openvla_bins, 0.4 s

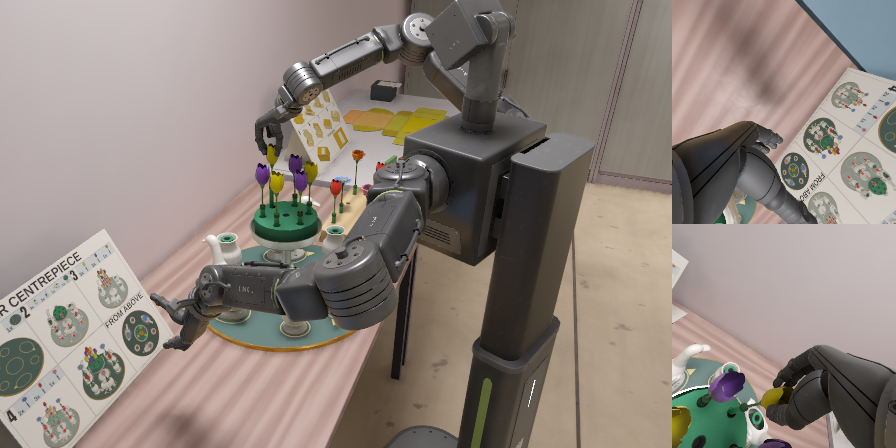R -158 -176 1428, 2 87 49, -84 -26 48, 19, tips 12 20 105, 20 51 106, 5 53 105, -8 35 50, -18 34 46. L -325 182 1112, -84 -7 53, -15 -92 -37, 81, tips 13 12 103, 17 -91 104, 4 -92 105, -11 -92 102, -23 -90 84. Base. Camera 864, 3 -88 -48

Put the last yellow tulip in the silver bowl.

128 137 133 129 129 126 15 128 128 128 128 128 128 128 128 128 128 128 128 128 128 128 128 128 128 128 128 128 255 128 128 128 128 128 128 128 128 128 128 128 128 128 128 128 128 128 128
